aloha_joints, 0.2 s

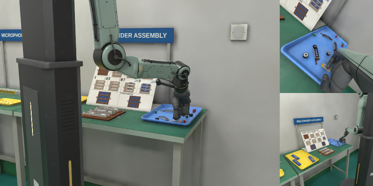R joints 10 -1 86 17 -66 -44, 497 -8 19, -18 -10 -98, 85 48 -20, 11, tips 22 35 129, 24 78 131, 8 52 90, -13 48 80. Torso joints 829. Base. Camera -462 -854 399, 64 75 -19, 76 -65 1
[0.170, -0.014, 1.495, 0.304, -1.150, -0.762, 0.09, 0.022, 0.035, 0.129, 0.024, 0.078, 0.131, 0.008, 0.052, 0.090, -0.013, 0.048, 0.080, 0.829, 0.000, 0.000, 0.000]

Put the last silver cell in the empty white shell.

[0.166, -0.011, 1.479, 0.298, -1.136, -0.759, 0.09, 0.022, 0.035, 0.129, 0.024, 0.077, 0.131, 0.008, 0.052, 0.090, -0.013, 0.048, 0.080, 0.829, 0.000, 0.000, 0.000]
